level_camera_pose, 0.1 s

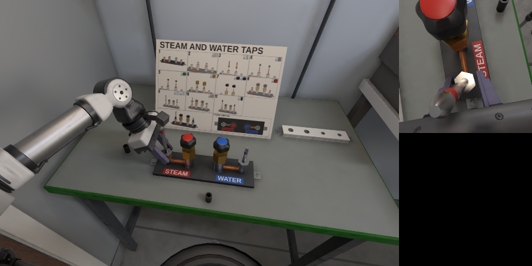R -98 456 360, 43 90 -5, -12 0 -99, 37. Base. Head 8 46. Camera 515, 0 72 70, 100 0 0
R475614340543590495488500401037 B500500500 E500500

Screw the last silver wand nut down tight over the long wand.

R475614340543590495489500401039
